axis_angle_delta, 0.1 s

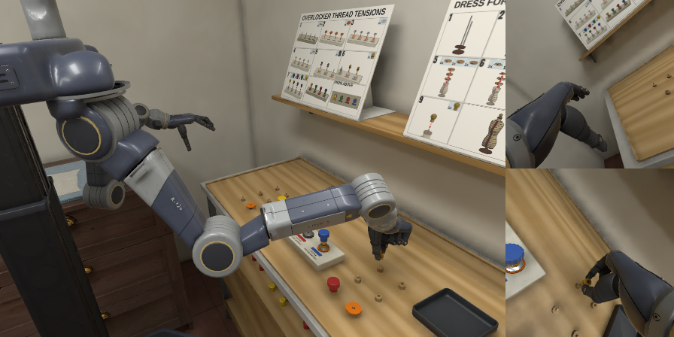R 601 -362 66, -1 0 -100, 93 37 -1, 2, tips 15 35 124, 16 59 125, 6 45 63, -10 42 56, -22 42 51. L 399 350 202, 50 0 -87, -87 0 -50, 96, tips 15 12 123, 21 -106 124, 4 -106 125, -13 -107 122, -28 -104 102. Base. Camera 93 -819 589, 36 84 -41, 90 -43 -8

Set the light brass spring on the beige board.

right position: 0.1 -0.2 -0.2; rotation: -0.75 -0.65 -0.13 0.4; gripper: 0.0; thumb: 0.1 1.3 -0.4; index: 0.2 -1.2 -0.4; middle: 0.0 0.0 0.0; ring: 0.0 0.0 0.1; little: 0.0 0.0 0.0
left position: 0.0 0.0 0.0
